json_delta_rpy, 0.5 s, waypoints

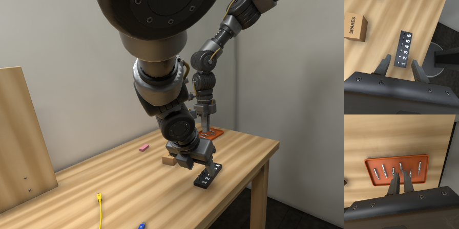R 543 -271 38, -1 0 -100, -20 -98 0, 12. L 465 45 54, -7 -49 -87, -99 15 0, 56. Base. Camera 300 503 369, 44 -85 -30, -90 -43 -9

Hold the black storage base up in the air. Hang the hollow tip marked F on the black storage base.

{"right": {"position": {"x": 2.9, "y": -2.8, "z": -3.9}, "rotation": {"roll": 0.0, "pitch": -0.5, "yaw": 0.5}}, "left": {"position": {"x": 0.3, "y": 0.5, "z": -2.1}}, "base": {"forward": 0.1, "left": 0.0, "turn_left": 0.0}}
